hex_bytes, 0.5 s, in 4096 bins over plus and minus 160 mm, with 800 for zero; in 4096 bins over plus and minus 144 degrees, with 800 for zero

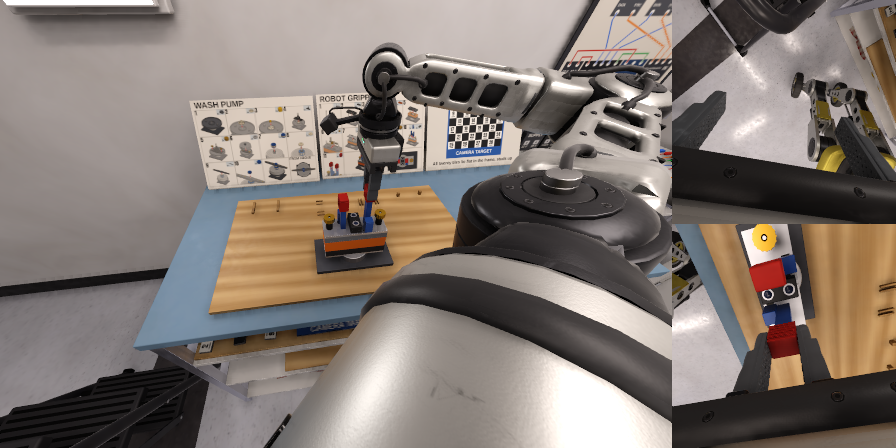R 72 280 385, 0 100 0, -13 0 99, 26. L -423 117 -207, 0 100 0, 63 0 77, 110. Base. Head -51 45. Camera 505, 0 70 71, 100 0 0

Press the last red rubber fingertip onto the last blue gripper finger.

80B8038F0800800800DB8800800800800800800000800800800800800
